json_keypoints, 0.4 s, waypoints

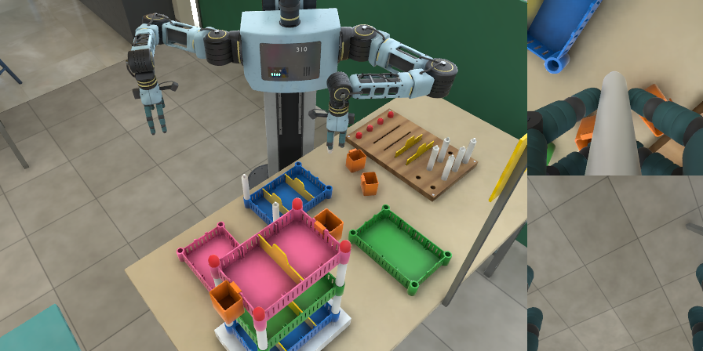R 232 -450 200, 0 0 -100, 98 22 0, 112, tips 19 -66 131, 19 66 131, -19 66 131, -19 -66 131. L 322 145 149, 1 3 -100, -98 20 0, 14, tips 19 15 131, 19 -16 131, -19 -6 127, -19 7 127. Base. Camera 1372 -21 1144, -67 -5 -74, -2 100 -5
{"right": {"points": [232.1, -449.8, 320.5, 167.9, -464.2, 200.4, 296.5, -435.7, 200.5], "thumb": [18.6, -65.9, 131.1], "index": [18.6, 65.7, 131.2], "middle": [-18.6, 65.7, 131.2], "ring": [-18.6, -65.7, 131.2]}, "left": {"points": [321.4, 141.0, 268.9, 305.4, 148.5, 149.0, 339.0, 141.6, 149.0], "thumb": [18.5, 14.6, 131.1], "index": [18.6, -15.9, 131.0], "middle": [-18.6, -5.7, 127.2], "ring": [-18.6, 6.7, 127.2]}, "base": [0.0, 0.0, 0.000]}

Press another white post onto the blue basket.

{"right": {"points": [232.0, -451.0, 320.3, 167.8, -465.1, 200.2, 296.4, -436.7, 200.4]}, "left": {"points": [309.3, 42.4, 231.3, 302.4, 49.8, 111.3, 319.2, 39.0, 111.3], "thumb": [18.5, 3.6, 127.1], "index": [18.6, 0.9, 123.7], "middle": [-18.6, 0.3, 124.6], "ring": [-18.6, 1.6, 124.6]}}
